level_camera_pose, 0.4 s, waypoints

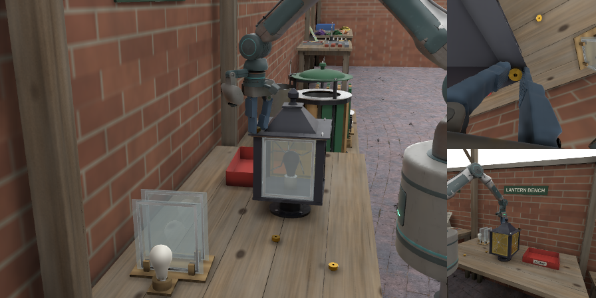R 89 379 1467, -1 100 0, -82 -1 -57, 22. Base. Camera 684, 0 29 96, 100 1 0
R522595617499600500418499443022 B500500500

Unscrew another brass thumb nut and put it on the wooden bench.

R525595615499600500502500400019
